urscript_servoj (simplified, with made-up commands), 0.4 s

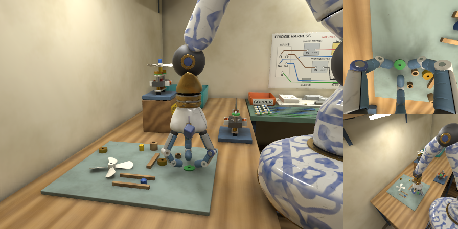R joints 8 26 12 132 -15 23 27, 396 12 22, 1 -1 -100, 98 -18 1, 34, tips 0 -26 133, 22 12 133, -22 12 132. Torso joints 492. Base. Camera 211 558 290, 37 -90 -24, -92 -38 -1
servoj([0.1426, 0.4567, 0.2063, 2.3064, -0.2603, 0.3937, 0.4676])
rq_move(194)
set_thumb([0.000, -0.026, 0.133])
set_index([0.022, 0.012, 0.133])
set_middle([-0.022, 0.012, 0.132])
set_torso([0.492])
set_base([0.000, 0.000, 0.0000])

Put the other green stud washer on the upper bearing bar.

servoj([0.1385, 0.4679, 0.1993, 2.3123, -0.2662, 0.3727, 0.4701])
set_middle([-0.021, 0.012, 0.132])
